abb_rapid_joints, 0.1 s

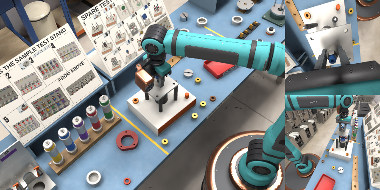R joints -12 -10 102 0 88 -59, 544 100 235, 0 1 -100, -95 33 1, 32. Camera 134 782 1216, 35 -49 -80, -86 -50 -7
MoveAbsJ [-11.5,-10.0,101.9,0.4,88.0,-59.5], vmax, fine, tool0;
g_MoveTo 31.5;

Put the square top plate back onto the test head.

MoveAbsJ [-7.7,-9.8,101.8,-0.1,87.9,-63.3], vmax, fine, tool0;
g_MoveTo 0.0;
